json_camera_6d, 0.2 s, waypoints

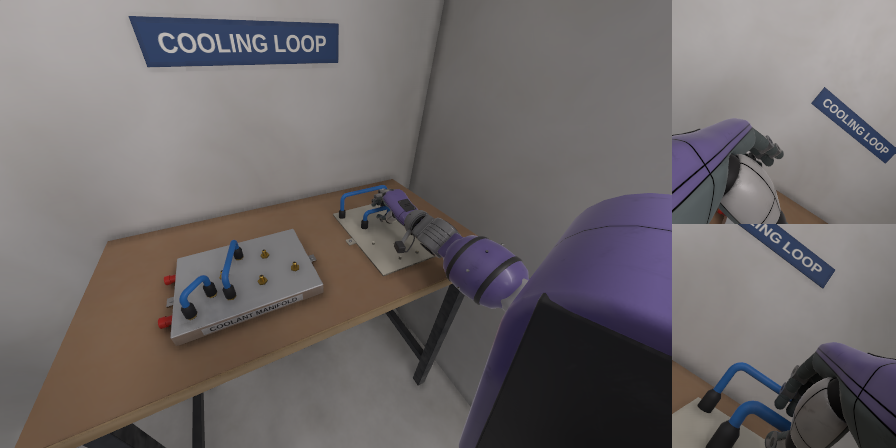R 126 -42 737, -32 12 94, -27 -96 3, 24, tips 15 27 124, 21 66 125, 5 67 125, -12 66 121. L -308 26 196, 65 -21 73, 72 48 -50, 96, tips 15 12 123, 21 -106 124, 4 -106 125, -13 -107 122. Camera 457, 0 -81 -58
{"right": {"position": [0.126, -0.042, 0.737], "rotation": [-0.908, 0.241, -0.344, -0.268, -0.963, 0.031], "gripper": 0.024, "thumb": [0.015, 0.027, 0.124], "index": [0.021, 0.066, 0.125], "middle": [0.005, 0.067, 0.125], "ring": [-0.012, 0.066, 0.121]}, "left": {"position": [-0.308, 0.026, 0.196], "rotation": [0.246, -0.849, -0.467, 0.717, 0.484, -0.501], "gripper": 0.096, "thumb": [0.015, 0.012, 0.123], "index": [0.021, -0.106, 0.124], "middle": [0.004, -0.106, 0.125], "ring": [-0.013, -0.107, 0.122]}}

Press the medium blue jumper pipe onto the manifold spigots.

{"right": {"position": [0.125, -0.041, 0.739], "rotation": [-0.907, 0.243, -0.344, -0.270, -0.963, 0.030], "gripper": 0.017, "thumb": [0.015, 0.031, 0.124], "index": [0.021, 0.062, 0.125], "middle": [0.004, 0.063, 0.125], "ring": [-0.012, 0.061, 0.121]}, "left": {"position": [-0.308, 0.026, 0.196], "rotation": [0.246, -0.849, -0.468, 0.717, 0.484, -0.501], "gripper": 0.096, "thumb": [0.015, 0.012, 0.123], "index": [0.021, -0.106, 0.124], "middle": [0.004, -0.106, 0.125], "ring": [-0.013, -0.107, 0.122]}}
